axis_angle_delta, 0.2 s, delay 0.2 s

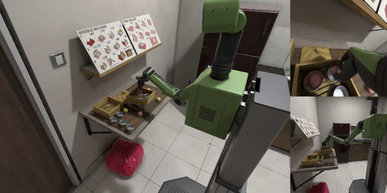R 632 -334 133, 10 9 -99, 76 -65 2, 12, tips 15 27 124, 15 64 125, 6 44 67, -10 41 60. Base. Camera -4 578 828, 44 -69 -57, -84 -54 -1

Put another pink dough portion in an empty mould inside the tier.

position: 0.0 0.0 -2.3; rotation: -0.17 -0.80 0.58 0.9; gripper: 0.0; thumb: 0.1 0.6 -0.1; index: 0.1 -0.6 -0.1; middle: 0.0 0.0 0.1; ring: 0.0 0.0 0.0
base: 0.0 0.0 0.0
